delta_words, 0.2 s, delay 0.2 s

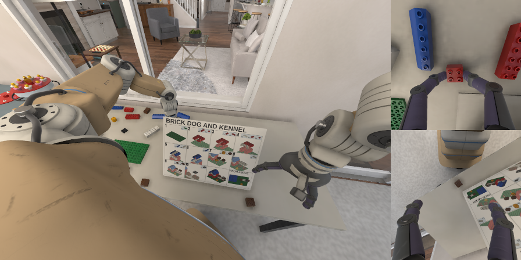R 247 396 133, 0 100 0, -74 0 67, 126, tips 0 -74 146, 0 74 147. L -129 617 510, 0 100 1, 100 0 -8, 27, tips 0 20 146, 0 -23 147. Base. Head 42 48. Camera 639, 0 75 66, 100 0 0

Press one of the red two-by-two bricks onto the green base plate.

R right 0 tipaway 0 L left 1 up 12 tipaway 0 close 17t500470484i500545474 E499500
